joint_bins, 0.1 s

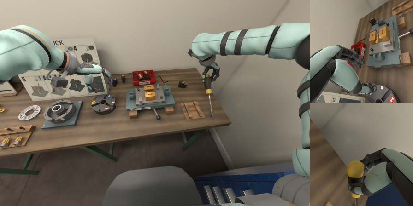R joints 111 59 -110 83 129 -120 163, 550 -333 129, -18 -2 -98, 11 -99 0, 29, tips 12 17 104, 21 58 105, 5 59 105. L joints 74 77 -47 121 111 -76 38, 470 167 199, 0 0 -100, -68 73 0, 46, tips 13 -10 105, 20 -69 105, 5 -68 105. Torso joints 217. Base. Camera 156 -8 491, 59 -7 -80, -9 -100 2

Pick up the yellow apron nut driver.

136 132 123 134 140 120 130 42 129 128 129 128 127 128 128 128 128 128 128 128 128 128 128 128 147 128 128 128 128 128 128 128 128 128 128 128 128 128
